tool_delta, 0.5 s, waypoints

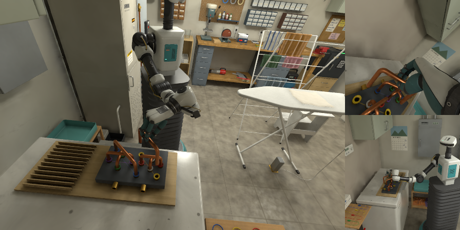R -57 458 443, -38 88 -28, -70 -47 -53, 9, tips 15 34 124, 24 58 126, 6 58 125, -10 42 56, -22 41 51. Base. Camera 695, 5 61 79, 100 -8 0

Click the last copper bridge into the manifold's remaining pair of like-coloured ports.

R501466563500499501491t502523491i498488495m499490495r499501500l501499501 B500500500
